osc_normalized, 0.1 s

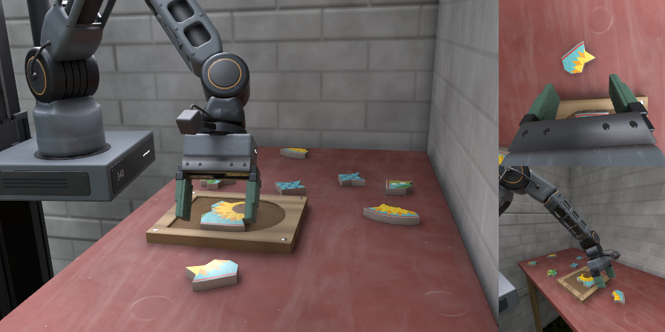R 443 -367 929, -2 -53 -85, -100 5 0, 82. Camera 563 -967 1176, -12 95 -29, 99 11 -3

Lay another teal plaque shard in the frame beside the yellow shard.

[-0.004, -0.114, -0.019, 0.002, 0.000, -0.079, -0.76]
